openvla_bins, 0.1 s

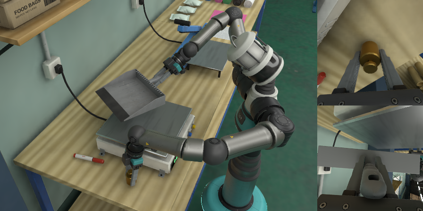R -24 -100 1419, -73 68 -7, 56 54 -63, 22. L -112 287 1233, -16 80 57, 46 57 -68, 39. Camera 1042, 1 -76 -65

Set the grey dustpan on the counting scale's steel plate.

128 128 128 128 128 128 0 127 128 128 128 127 128 4
